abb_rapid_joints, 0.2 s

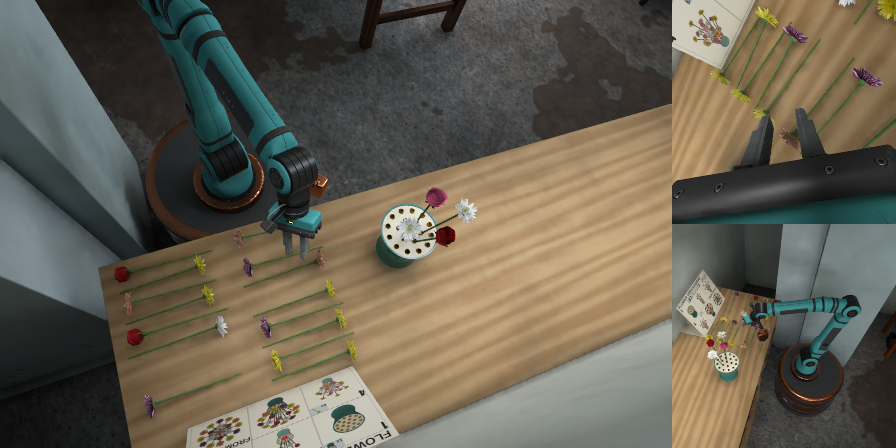R joints -5 -19 118 -17 54 -113, 566 -7 978, 46 -19 -87, -75 -60 -27, 28. Base. Camera 832 -184 1968, -26 28 -92, 51 85 11
MoveAbsJ [-5.1,-18.6,118.0,-16.5,54.4,-113.4], vmax, fine, tool0;
g_MoveTo 27.9;
Set_base [0.0,0.0,0.0];

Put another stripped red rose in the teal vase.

MoveAbsJ [6.8,-16.5,116.6,-6.0,58.4,-119.9], vmax, fine, tool0;
Set_base [0.0,-0.1,0.0];
